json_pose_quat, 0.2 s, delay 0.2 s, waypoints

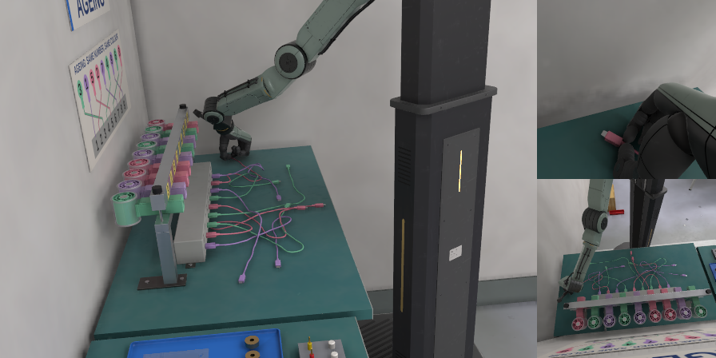R 671 193 -3, 25 9 -96, 21 -98 -4, 0, tips 23 44 129, 25 67 130, 8 52 89, -13 48 80. Base. Camera -1086 1090 713, 80 -47 -38, -53 -84 -7
{"arm": {"position": [0.671, 0.193, -0.003], "rotation": [0.034, -0.985, -0.103, -0.132], "gripper": 0.000, "thumb": [0.023, 0.044, 0.129], "index": [0.025, 0.067, 0.130], "middle": [0.008, 0.052, 0.089], "ring": [-0.013, 0.048, 0.080]}, "base": [0.000, 0.000, 0.000]}

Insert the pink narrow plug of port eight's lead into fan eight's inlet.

{"arm": {"position": [0.671, 0.193, -0.001], "rotation": [0.035, -0.985, -0.108, -0.130], "thumb": [0.023, 0.048, 0.127], "index": [0.025, 0.062, 0.128], "middle": [0.008, 0.052, 0.086], "ring": [-0.013, 0.048, 0.076]}, "base": [0.001, 0.000, 0.000]}
